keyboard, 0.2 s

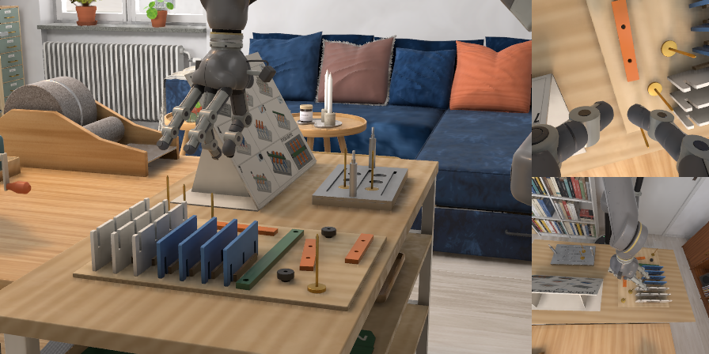R -81 331 1474, -5 100 -8, -58 -9 -81, 13, tips 0 -19 175, 30 125 156, 0 17 178, -30 125 157. Camera 1264, 0 26 97, 100 1 0

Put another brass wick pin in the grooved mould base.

> a36 f1 s27 x1
